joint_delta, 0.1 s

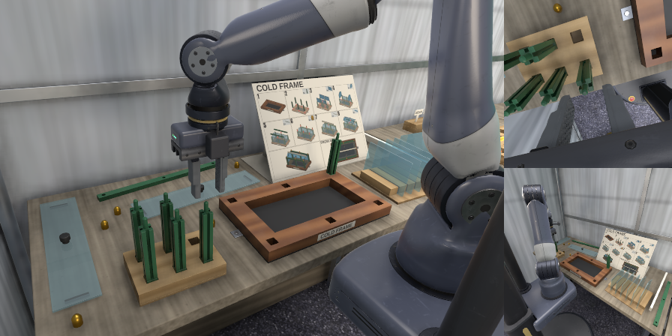R joints -53 26 87 0 66 54, 319 345 192, 1 -1 -100, -2 -100 0, 35. Torso joints 535. Base. Camera -154 569 504, 74 -49 -46, -53 -85 6

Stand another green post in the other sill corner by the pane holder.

R494508498503492505500 B500500500
